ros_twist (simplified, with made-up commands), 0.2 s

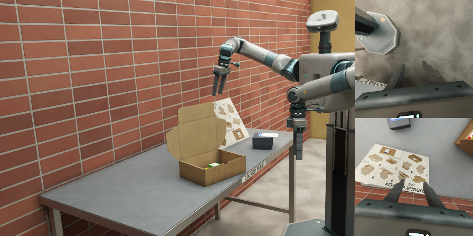R 509 -374 344, 18 -22 -96, 79 61 1, 65. L 442 321 144, 0 0 -100, 45 89 0, 60. Base. Camera 1325 1564 624, -27 -94 -20, -96 29 -6

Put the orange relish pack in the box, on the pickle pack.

right_twist: {linear: {x: -0.021, y: -0.235, z: -0.024}, angular: {x: 0.00, y: -0.02, z: 0.08}}
right_gripper: {position: 0.065}
left_twist: {linear: {x: 0.000, y: 0.000, z: 0.000}, angular: {x: 0.00, y: 0.00, z: 0.00}}
left_gripper: {position: 0.060}
cmd_vel: {linear: {x: 0.000, y: 0.000}, angular: {z: 0.00}}
